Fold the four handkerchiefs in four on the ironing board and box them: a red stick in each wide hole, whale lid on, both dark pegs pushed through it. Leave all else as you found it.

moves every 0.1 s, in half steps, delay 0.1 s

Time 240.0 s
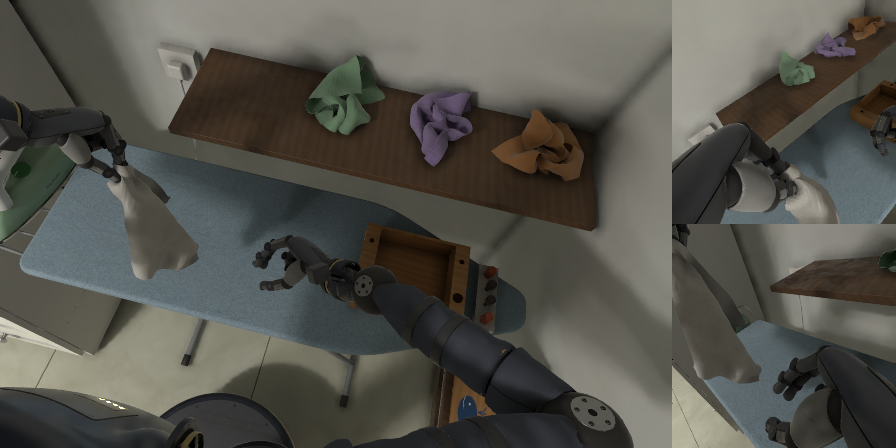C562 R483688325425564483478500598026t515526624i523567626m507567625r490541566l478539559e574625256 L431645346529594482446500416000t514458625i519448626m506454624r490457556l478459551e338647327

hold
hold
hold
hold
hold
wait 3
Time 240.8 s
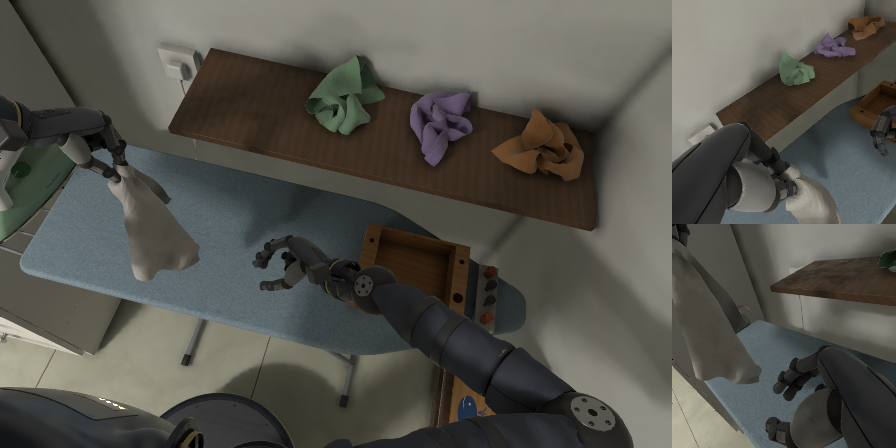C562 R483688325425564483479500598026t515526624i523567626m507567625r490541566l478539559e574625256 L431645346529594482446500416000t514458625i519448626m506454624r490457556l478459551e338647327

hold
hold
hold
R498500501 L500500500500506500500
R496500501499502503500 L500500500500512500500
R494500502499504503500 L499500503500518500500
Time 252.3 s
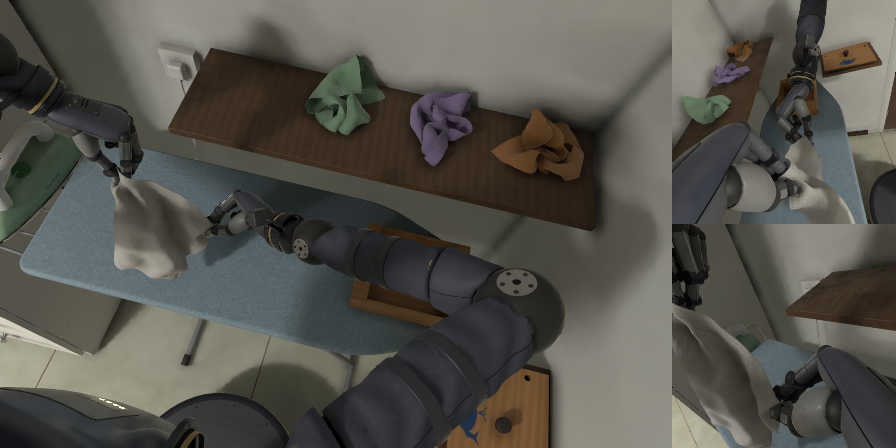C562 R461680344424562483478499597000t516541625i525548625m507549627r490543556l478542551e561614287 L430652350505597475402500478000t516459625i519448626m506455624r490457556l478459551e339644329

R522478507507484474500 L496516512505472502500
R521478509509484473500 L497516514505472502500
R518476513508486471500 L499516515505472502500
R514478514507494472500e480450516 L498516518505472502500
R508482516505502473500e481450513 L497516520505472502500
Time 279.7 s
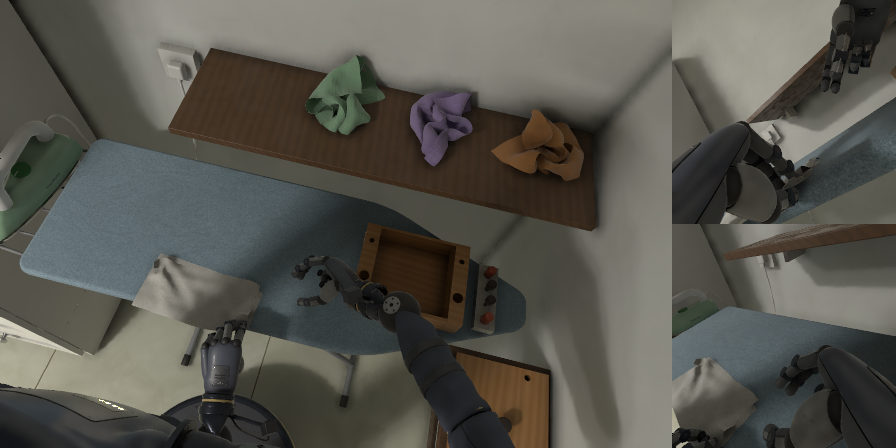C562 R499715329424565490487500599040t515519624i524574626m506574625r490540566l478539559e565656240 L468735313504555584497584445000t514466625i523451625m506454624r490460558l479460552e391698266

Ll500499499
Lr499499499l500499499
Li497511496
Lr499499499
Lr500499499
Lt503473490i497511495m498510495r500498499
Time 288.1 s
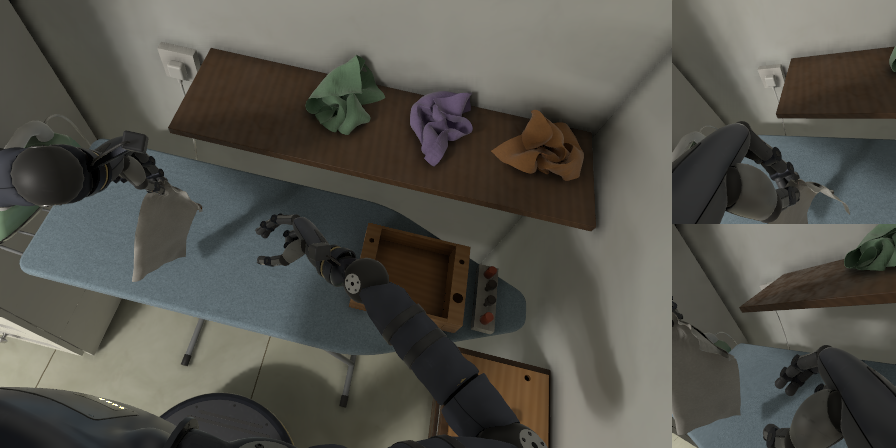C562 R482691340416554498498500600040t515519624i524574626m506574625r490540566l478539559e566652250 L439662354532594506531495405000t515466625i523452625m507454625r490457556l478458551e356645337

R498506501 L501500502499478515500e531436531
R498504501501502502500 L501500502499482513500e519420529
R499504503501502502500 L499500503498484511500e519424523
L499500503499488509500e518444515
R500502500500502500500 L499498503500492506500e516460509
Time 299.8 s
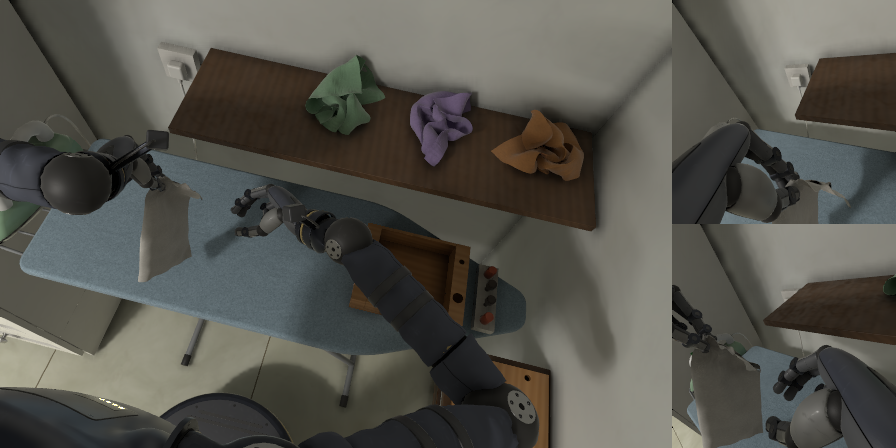C562 R472678345419557490488500599025t515527624i524567625m506567625r490540566l479539559e564652262 L438662355527595514546500411000t515466625i523452625m507454625r490457556l478458551e360633342

hold
hold
hold
hold
hold
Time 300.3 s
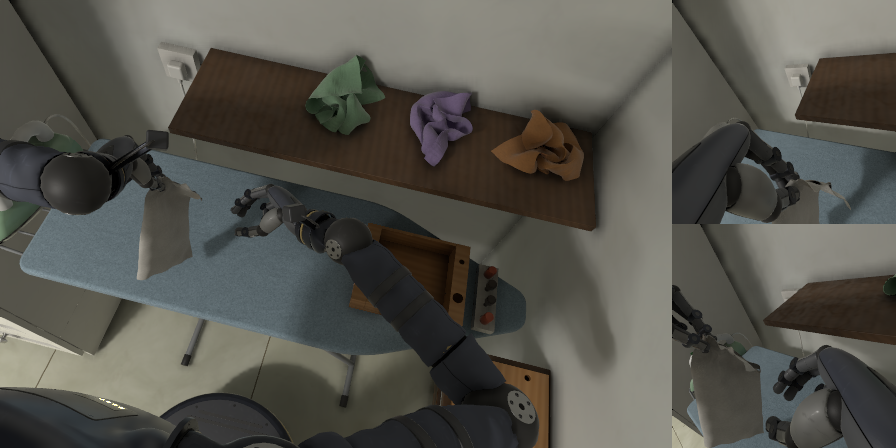C562 R472678345419557490488500599025t515527624i524567625m506567625r490540566l479539559e564652262 L438662355527595514546500411000t515466625i523452625m507454625r490457556l478458551e360633342

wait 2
R499492498500506500500
R498482494502512499500
R495476493503518501500
R491474493503524501500
R485474495505526502500
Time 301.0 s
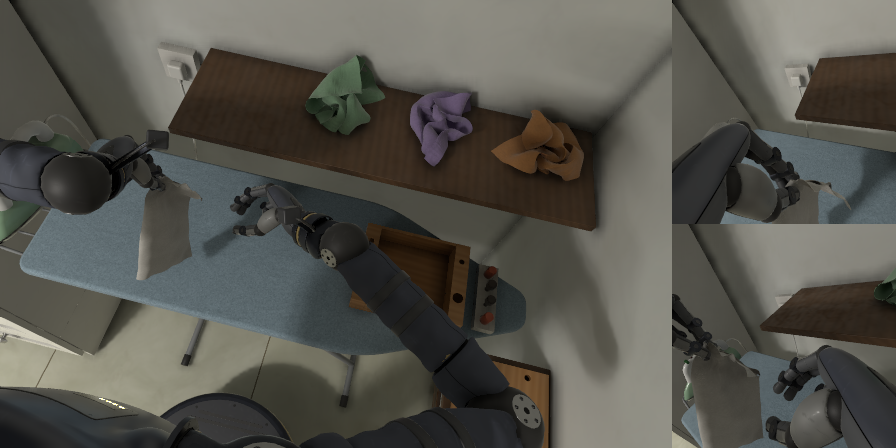C562 R472674345418557500498499600025t515527624i524567625m506567625r490540566l479539559e565651260 L438662355527595514546500411000t515466625i523452625m507454625r490457556l478458551e360633342

R482478498505528502500
R480484503505530502500e473550495
R479488506505530502500
R475490507505530502500
R474494510505532502500
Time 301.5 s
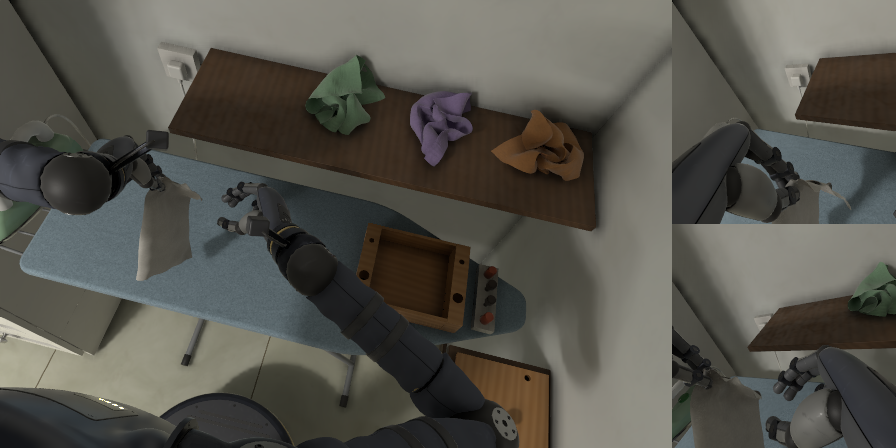C562 R467669346420555524525494597025t515527624i524567625m506567625r490540566l479539559e556666259 L438662355527595514546500411000t515466625i523452625m507454625r490457556l478458551e360633342

R472496510504532500500
R469500514504528500500
R466506517504520500500
R465514520503510501500
R468518518502504499500
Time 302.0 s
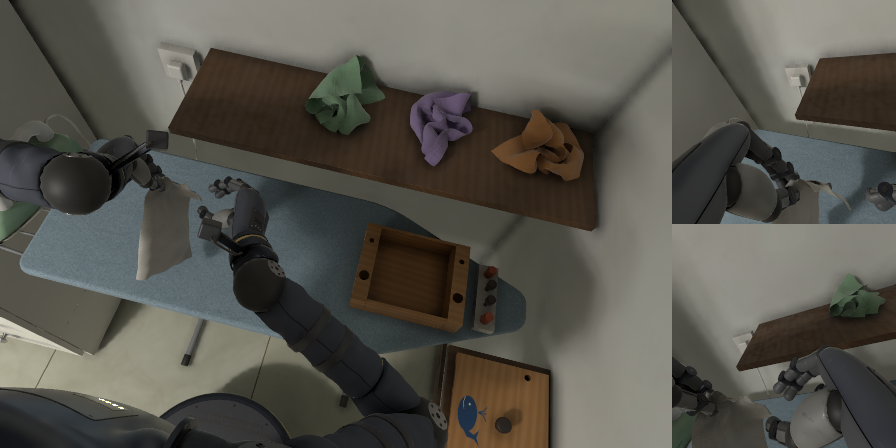C562 R458669350427553544547491588025t515527624i524567625m506567625r490540566l479539559e539681263 L438662355527595514546500411000t515466625i523452625m507454625r490457556l478458551e360633342

R473520514
R481516511500500500500
R488512507e492502507
R493506505
hold
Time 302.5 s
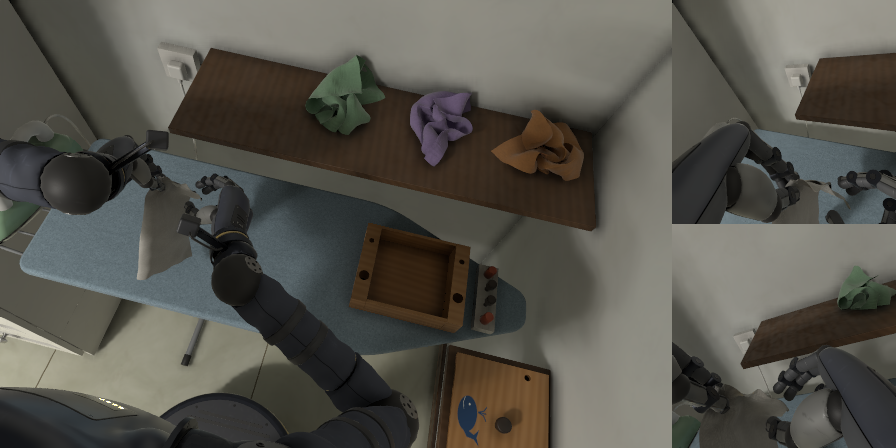C562 R453673354428553545548491587025t515527624i524567625m506567625r490540566l479539559e534683265 L438662355527595514546500411000t515466625i523452625m507454625r490457556l478458551e360633342

R500500500
hold
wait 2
Rt500505500i500496500m500495500
hold
Ri500495500m500495500
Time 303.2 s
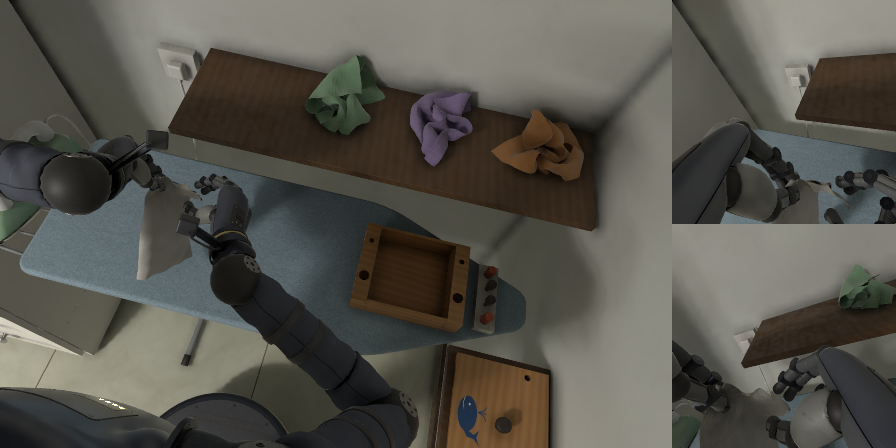C562 R453673354428552545548491587019t515530624i524564625m506564625r490540566l479539559e534683265 L438662355527595514546500411000t515466625i523452625m507454625r490457556l478458551e360633342

Rt500504500i500495500m500495500
Rt500503500i500495500m500495500
Rt500503500i500495500m500495500
Rt500504500i500495500m500495500
Ri500495500m500495500
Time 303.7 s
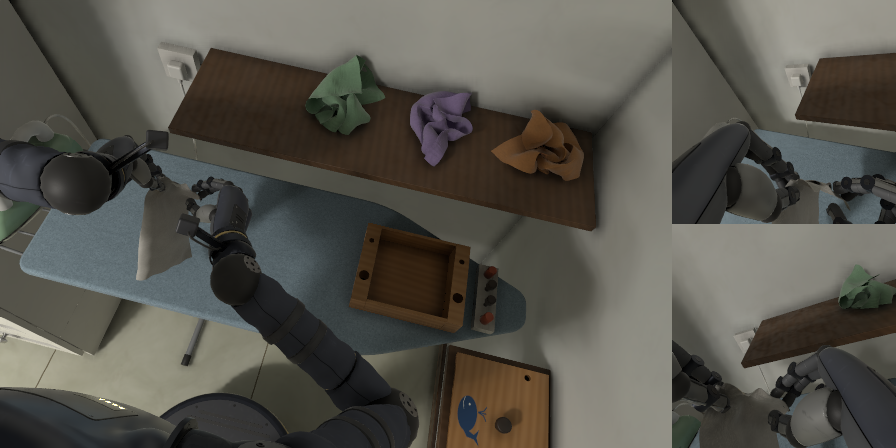C562 R453673354428552545548491587007t515535624i524557625m506557625r490540566l479539559e534683265 L438662355527595514546500411000t515466625i523452625m507454625r490457556l478458551e360633342

Rt500504500i500495500m500495500
Rt500504500i500495500m500495500
Rt499504500i500495500m500495500
Rt499504500i500494499m500495500
Rt500505500
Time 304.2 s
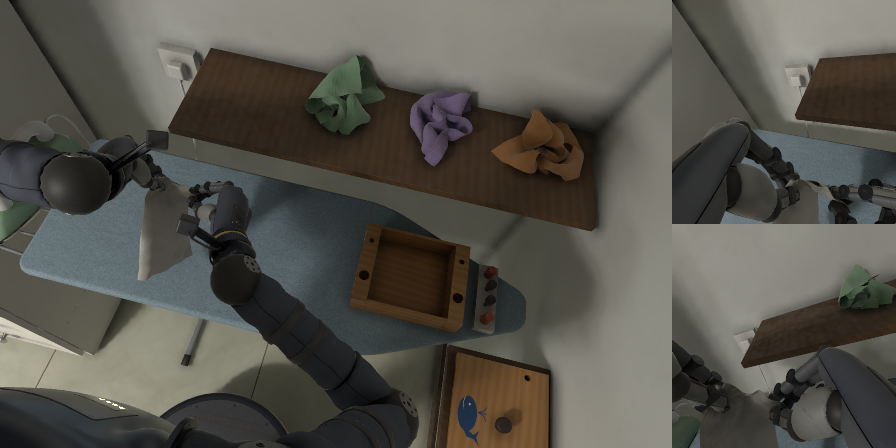C562 R453673354428552545548491587000t515538625i524550626m506551626r490540566l479539559e534683265 L438662355527595514546500411000t515466625i523452625m507454625r490457556l478458551e360633342

Rt500507500m500496499
Rt500508497i498496498m500495497r500500499
Rt501518494i497492497m499490495r500500497l500500498
Rt502526489i495488495m498486492
Rt503528488i496487494m498485492r500500497l501500497
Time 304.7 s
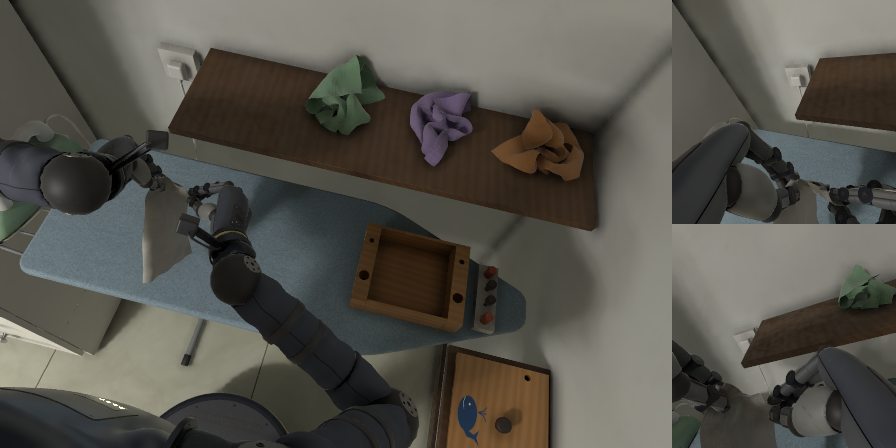C562 R453673354428552545548491587000t515539626i523548625m507550627r490540564l479539558e534683265 L438662355527595514546500411000t515466625i523452625m507454625r490457556l478458551e360633342

Rr500500497
Rt503527488r500500497l501501497
Ri494490496r500500497
Rr500500497l500500498
Rl500500498
Rr500501497l500500498
Rl500501498
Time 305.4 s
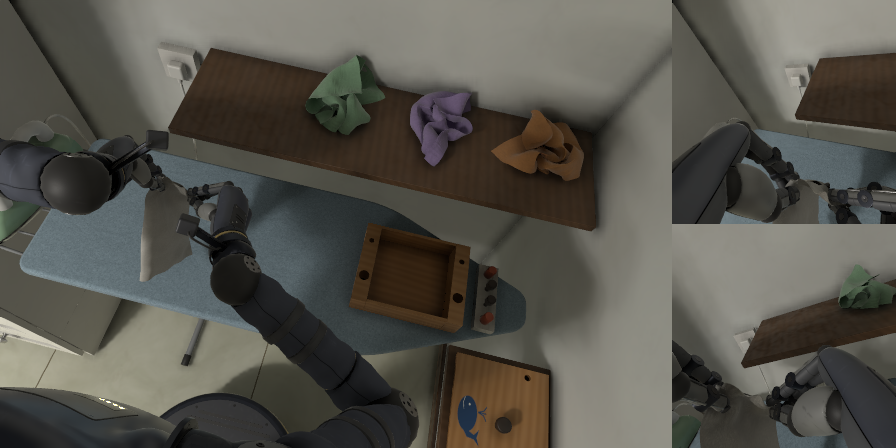C562 R453673354428552545548491587000t516541625i526548625m505547626r491540558l479540553e534683265 L438662355527595514546500411000t515466625i523452625m507454625r490457556l478458551e360633342

hold
Rr499501499l500501499
hold
Rr499501499l500501499
Rr500501499
hold
Rr500501499
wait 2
R503498501499498498500 L499502503500504496500e488492496
R503498503497496499500 L500504504502510493500e474490493
R504498505497492497500 L500504506500514489500
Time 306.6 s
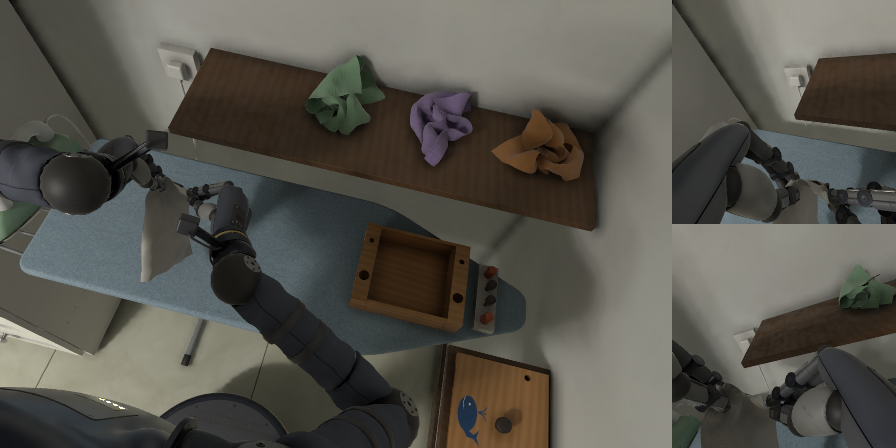C562 R453673354428553544547491588000t516541625i526547625m505547626r490543556l478542551e535682266 L438662356529595514544500410000t515466625i523452625m507454625r490457556l478458551e357632341

R505496507496490495500 L498506507500518487500
R507496506496490495500 L497508510501522485500
R507496508496490495500 L498508511502522482500
R507496508496488495500 L500508511502522482500
R507496506496488495500 L500506511501524485500
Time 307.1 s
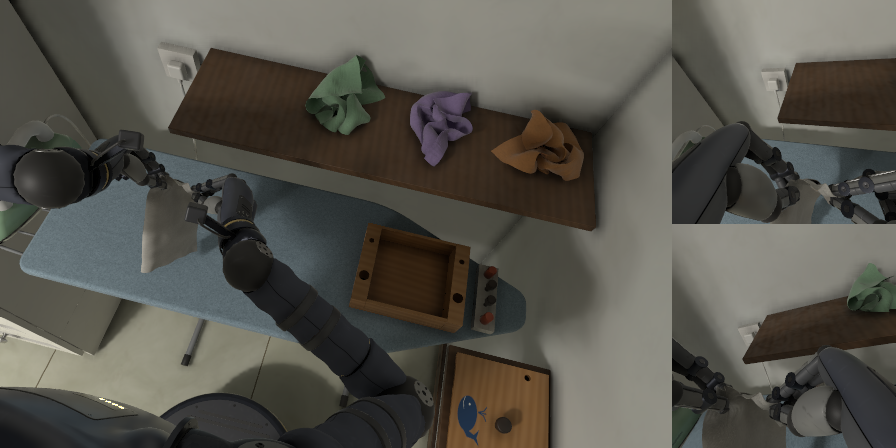C562 R455672356426558536539493592000t516541625i526548625m505547626r490543556l478542551e540676270 L439664358544590508526496404000t515466625i523452625m507454625r490457556l478458551e343634335

R507496508495488493500i494489495 L500508511501524485500
R507496508495488493500 L500508511502522482500e451500467
R507496508496488495500 L500508511502522482500
R507496508496490495500i496487494 L500508511500522483500
R507496508496490495500 L500508511500522483500
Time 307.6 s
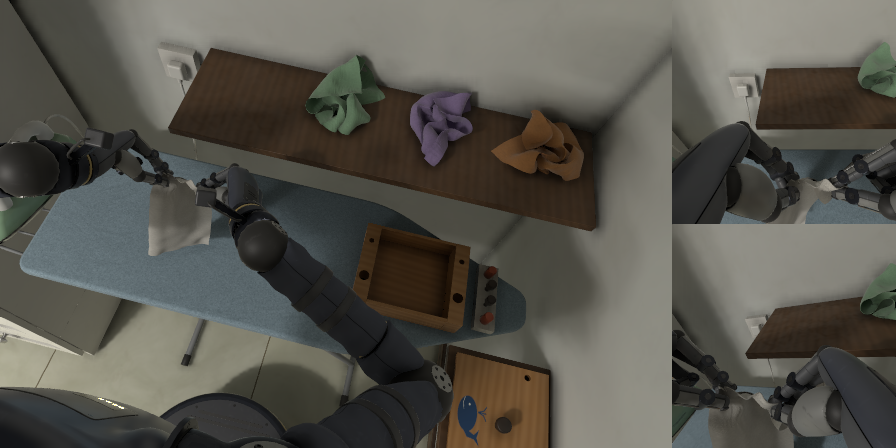C562 R456672358426563525528495596000t515542625i523549625m505548626r490543556l478542551e545669274 L439666360557582498504494400000t515466625i523452625m507453625r490457556l478458551e331635326

R507494508496488495500 L500508511501522485500
R507496508495488493500 L500508511503522484500
R507496508495488493500 L500508513502524482500
R507496506496488495500 L500510511500524483500
R507496506496488495500 L500508511501522485500
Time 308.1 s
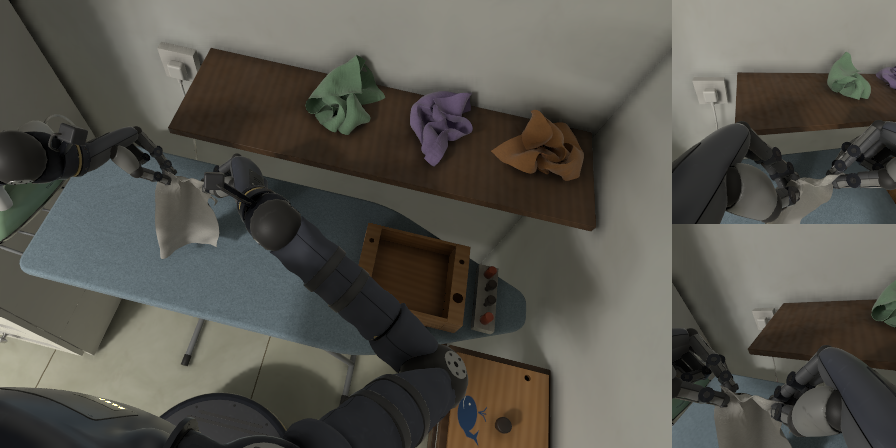C562 R458671359428567514517497599000t515542625i523549625m505548626r490543556l478542551e549663279 L440668363567573484481496402000t515466625i523452625m507453625r490457556l478458551e325635320

R507496506496490495500 L502506510501520485500
R505496507497492497500 L502506510501516487500
R504498505497494497500 L500504506501512491500
R503498503 L500502504500508494500
R503498501499498498500
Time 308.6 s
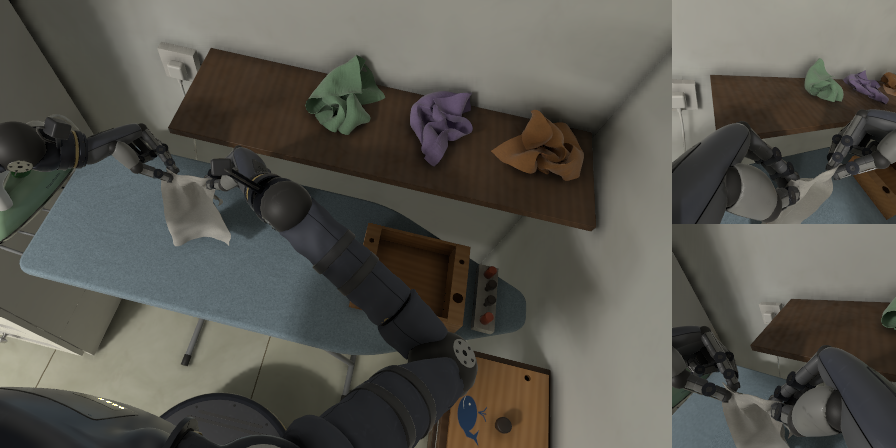C562 R460670361429570506509500600000t515542625i523549625m505548627r490543556l478542551e550659281 L440670365572565474466500406000t515466625i523452625m507453625r490457556l478458551e324634320

hold
hold
hold
hold
hold
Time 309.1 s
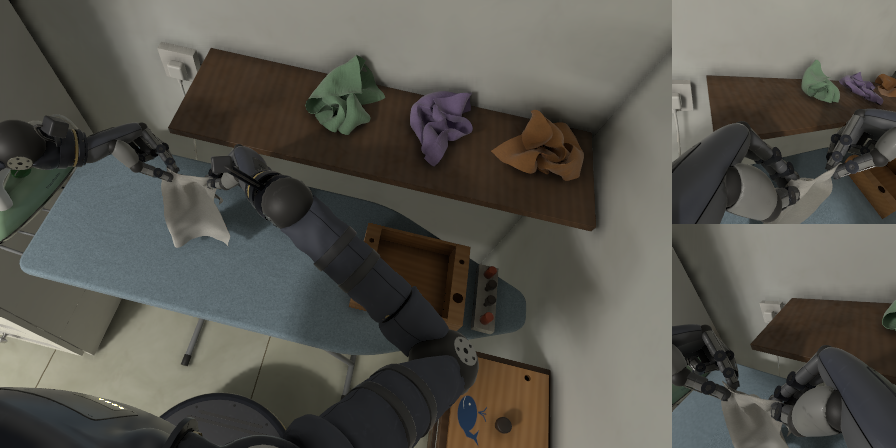C562 R460670361430571506509500600000t515542625i523549625m505548627r490543556l478542551e550659281 L440670365572564473465500406000t515466625i523452625m507453625r490457556l478458551e324634320

hold
hold
hold
hold
hold
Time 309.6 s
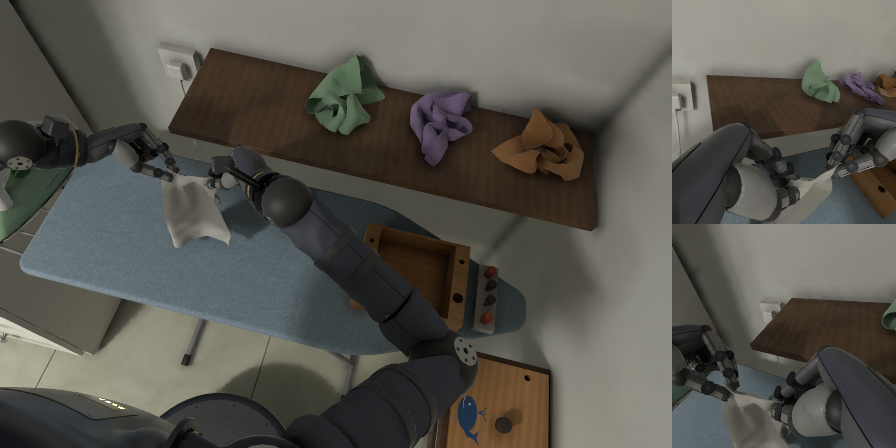C562 R460670361430571506509500600000t515542625i523549625m505548627r490543556l478542551e550659281 L440670365572564473465500406000t515466625i523452625m507453625r490457556l478458551e324634320

hold
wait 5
R500502504 L500504506498504494500
R502504512502502499500 L500506513496506489500
R505506519504502500500e500496504 L501508521494506485500
R506508521504502500500 L503512525493506481500
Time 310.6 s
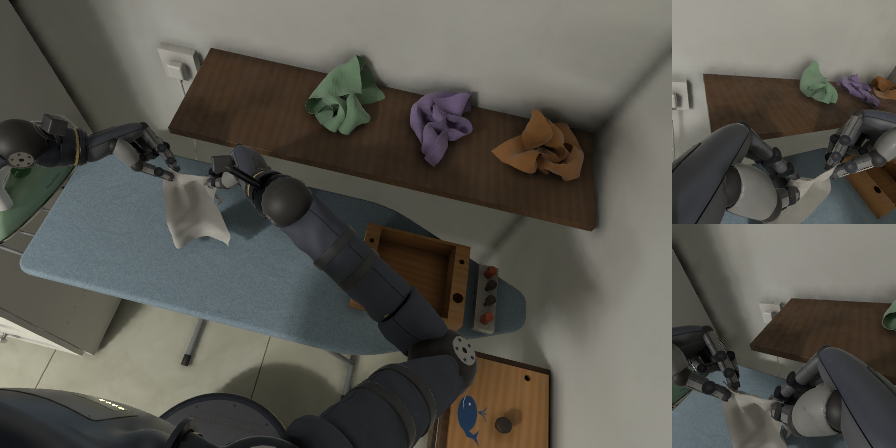C562 R460671362430571507509499600000t515542625i523549625m505548627r490543556l478542551e550659282 L440671367575559470463500407000t515466625i523452625m507453625r490457556l478458551e325635320

R507508523 L506512528492506479500
R507508523502504499500 L503510526492506479500i497512495
R507506523504504499500 L503510525492506478500
R506508521504504500500 L503510525492508478500
R506508521504504500500 L503510525492508479500e532552499
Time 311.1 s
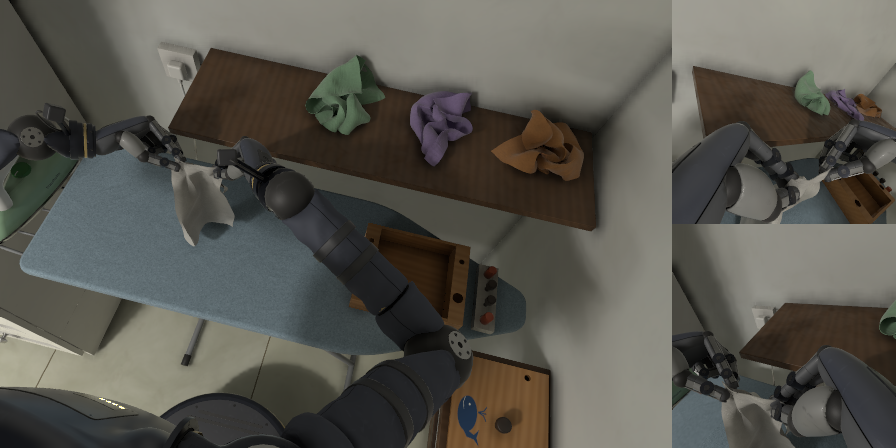C562 R462673369430571511512496599000t515542625i523549625m505548626r490543556l478542551e548659284 L442673374582541461457500410000t515466625i521451625m507453625r490457556l478458551e331649320

R508508522 L503510525492506479500e532544501
R507506519502502499500 L503508520494504483500
R505504513502502499500 L500506513496504489500
L498502505498502494500
hold
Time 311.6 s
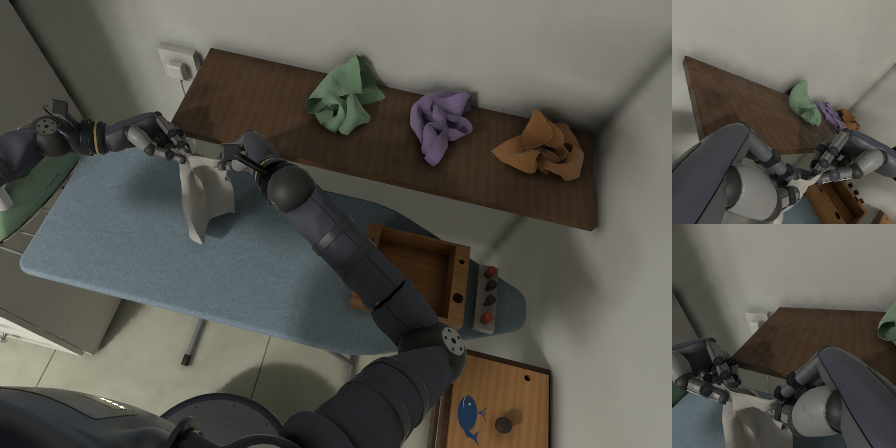C562 R463675374430570514514494599000t515542625i523549625m505548626r490543556l478542551e547660285 L443675379585526455453502412000t515466625i521451625m507454625r490457556l478458551e338658319

hold
hold
hold
hold
hold
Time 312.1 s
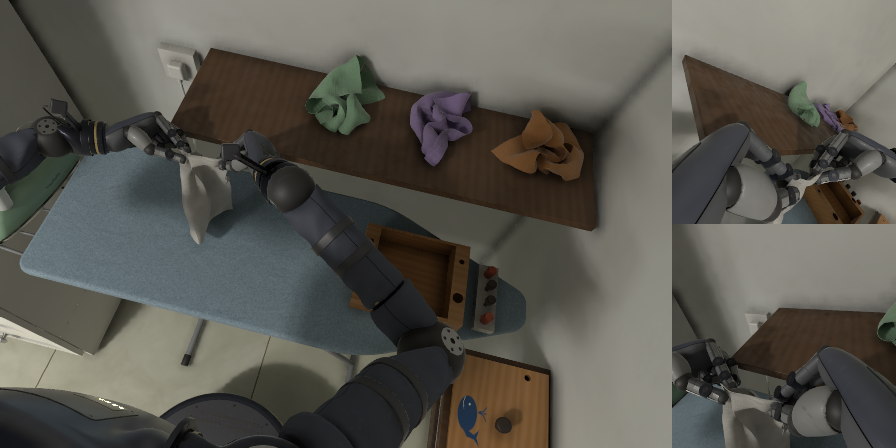C562 R463674374430570514514494599000t515542625i523549625m505548626r490543556l478542551e546660285 L443675379586526455453502412000t515466625i521451625m507454625r490457556l478458551e338658319

hold
hold
hold
hold
hold
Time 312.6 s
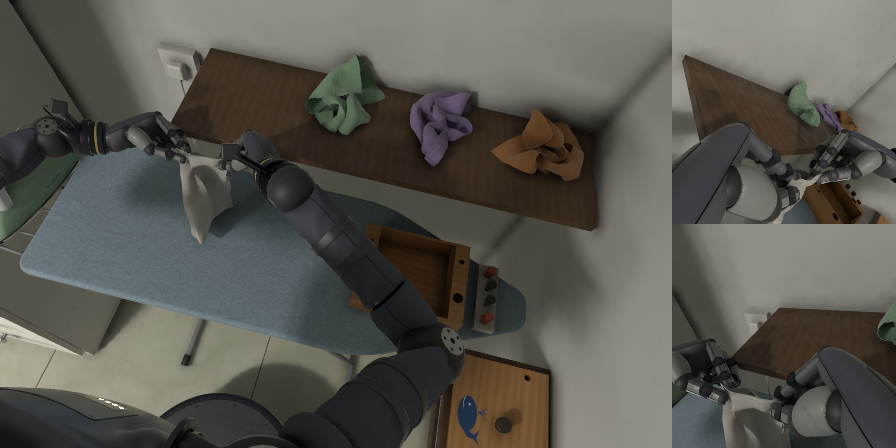C562 R463674374430570514514494599000t515542625i523549625m505548626r490543556l478542551e546660285 L443675379586526455453502412000t515466625i521451625m507454625r490457556l478458551e338658319

hold
hold
hold
hold
hold
Lt503476491i499510496m498508495r500501501
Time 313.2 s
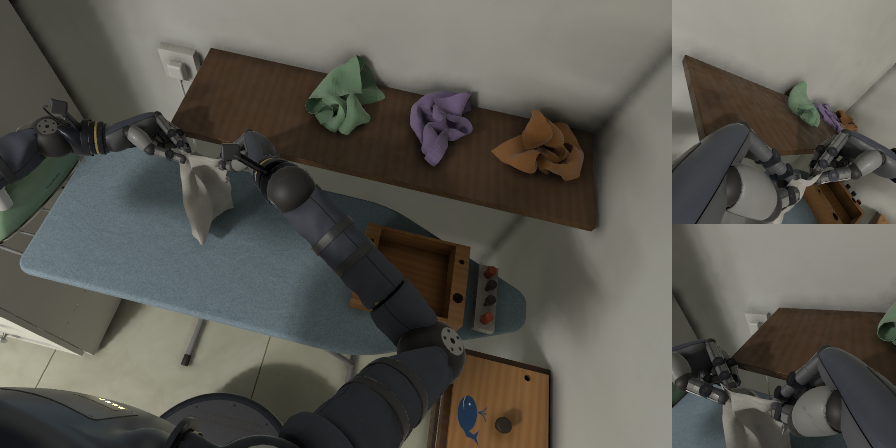C562 R463674374430570514514494599000t515542625i523549625m505548626r490543556l478542551e546660285 L443675379586526455453502412000t515466625i521451625m507454625r490457556l478458551e338658319

Lt501488496i502499499m499497498r500502503l501501503
Lt500502499i502487500m499484500r500501505l501502507
Lt500508500i501484500m499481501r500502506l500501505
Lt499511500i500484499m499481501l500501503
Li500491500m499491500r500500502l500500502
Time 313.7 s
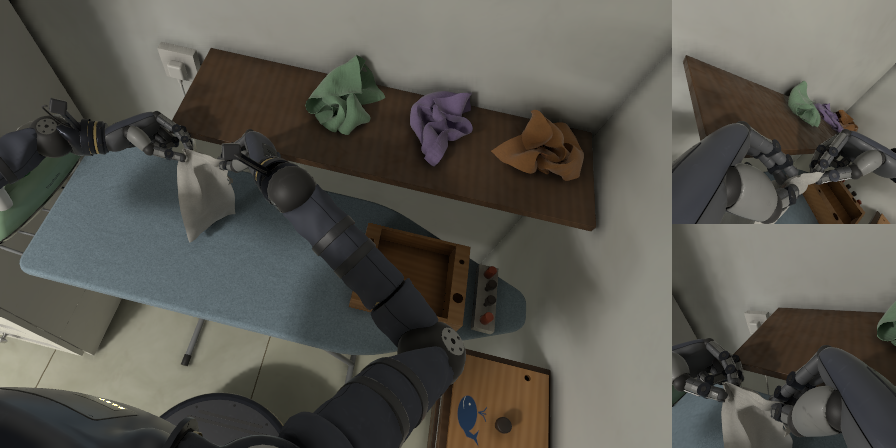C562 R463674374431571514514494599000t515542625i523549625m505548626r490543556l478542551e547660285 L443675379586526455453502412016t515469624i524438625m507438625r490459562l478460556e337658319

Lt500503500i500497500m500498500r500500502
Li500501500r500500502l500500502
Lr500501503
Lt500499500i500501500r500500502
Ll501500501
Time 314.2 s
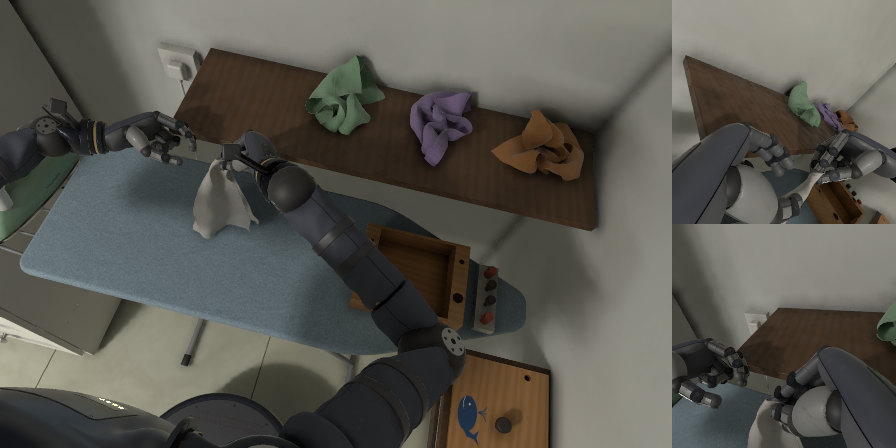C562 R463674374430570514514494599000t515542625i523549625m505548626r490543556l478542551e547660285 L443675379585526455453502412026t515474624i524433625m507433626r490460565l478460559e337658319

hold
hold
hold
R501490491499498498500 L490500495501500502500
R502480482499496496500 L477500489501502504500
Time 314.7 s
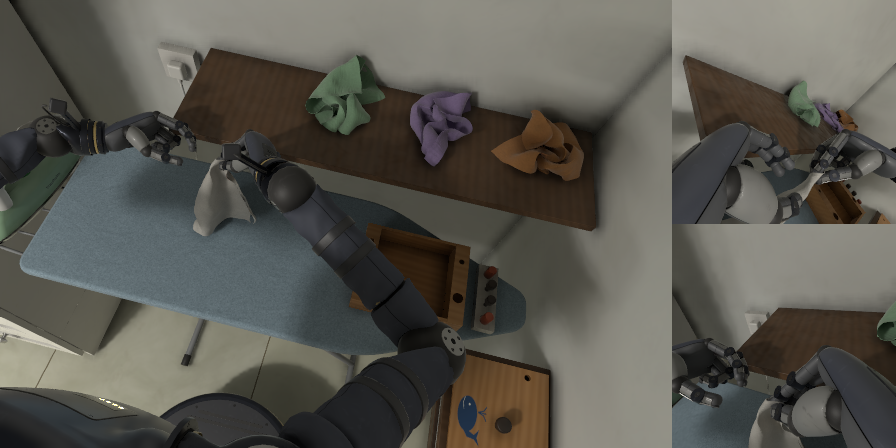C562 R463674374431571514514494599000t515542625i523549625m505548626r490543556l478542551e547660285 L443675379585526455453502412025t515473624i524433625m507433626r490459566l479460560e337657319

R502470476498494494500 L463502482503502507500
R501464470497490493500 L457504476505502509500
R501458463497488491500 L455506470506502511500
R501456461498486490500 L457510465507502512500
R502458461498484488500 L460518462507504512500
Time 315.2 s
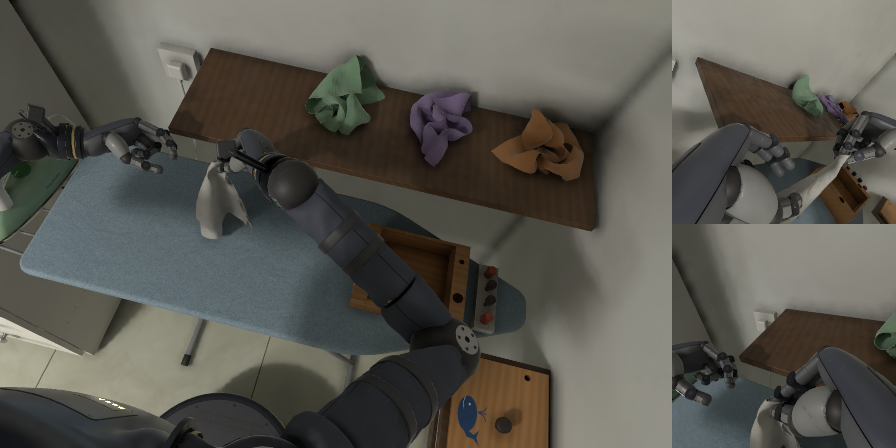C562 R463665366435575507506496600000t515542625i523549625m505548627r490543556l478542551e552653285 L432676373582535455452501412025t515473624i524433625m507433626r490459566l479460560e327652313

R502458459498484488500 L464524460507506514500
R500458460498484488500 L468530461507506514500
R500460460498484490500 L471536462507504514500
R502460459498484490500 L474540465507504514500
R502460459498484488500 L477540466507504512500e481482484
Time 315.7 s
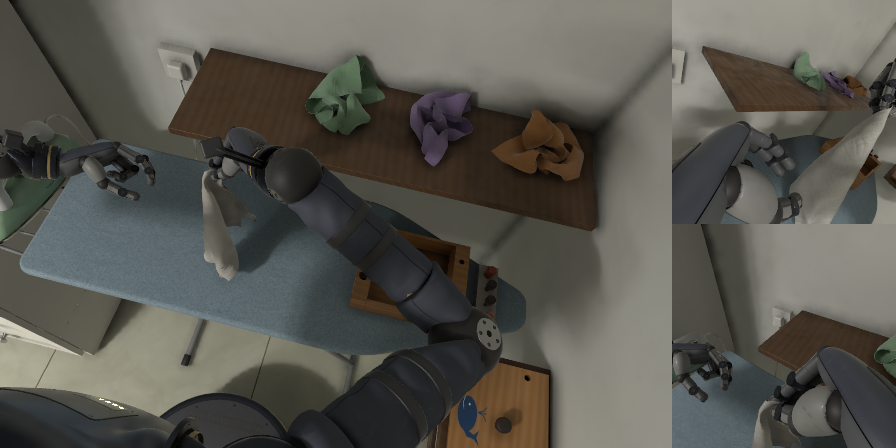C562 R464654354443582497491497600000t515542625i523549625m505548627r490543556l478542551e556644286 L422685362575549455448501414025t515473624i524433625m507433626r490459566l479460560e319648306

R501466461498486490500 L481538471504504511500e487486488
R499472468499488492500 L485534478503502509500
R500480477500490494500 L489526483503502507500
R500486483499494496500 L491518488504502505500
R501492491499496498500 L496510495
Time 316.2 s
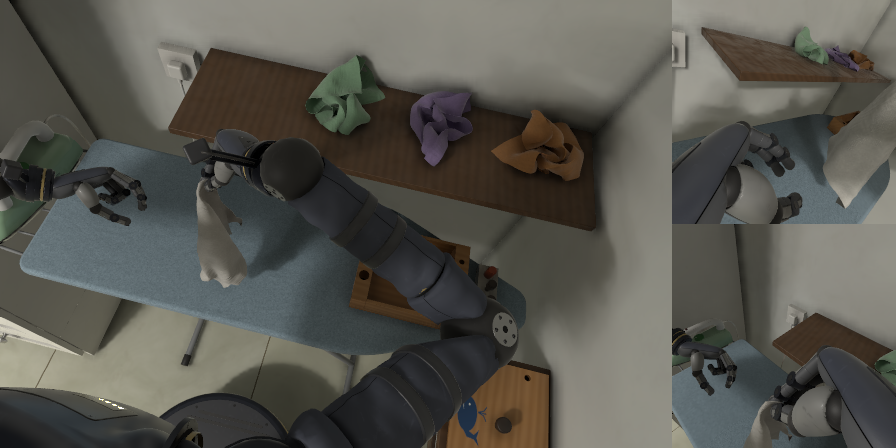C562 R464647345450586491480499598000t515542625i523549625m505548627r490543556l478542551e557638287 L418694355569557456446500416025t515473624i524433625m507433626r490459566l479460560e316646303

hold
hold
R500500500
hold
hold
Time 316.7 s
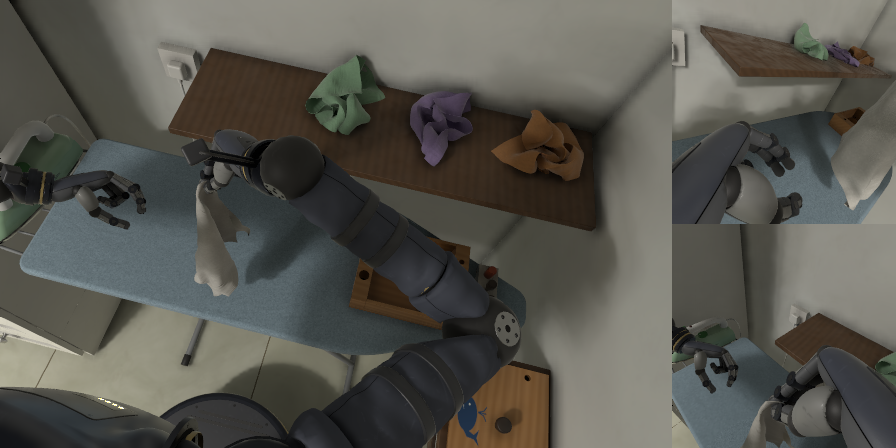C562 R464646344451587490478499598000t515542625i523549625m505548627r490543556l478542551e557638287 L417695355569557456446500416025t515473624i524433625m507433626r490459566l479460560e316646303

hold
hold
hold
hold
hold
